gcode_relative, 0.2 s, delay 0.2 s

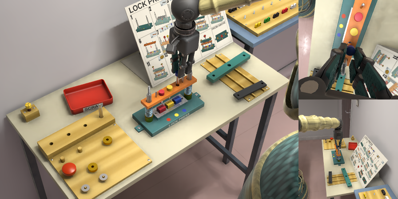R 694 -227 173, 1 0 -100, 100 1 1, 17. Base. Camera -97 509 1117, 56 -43 -71, -61 -79 0

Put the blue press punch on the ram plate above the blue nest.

G91 G1 X0.8 Y-1.2 Z-5.2 A0.0 B0.1 C0.5 S9.6
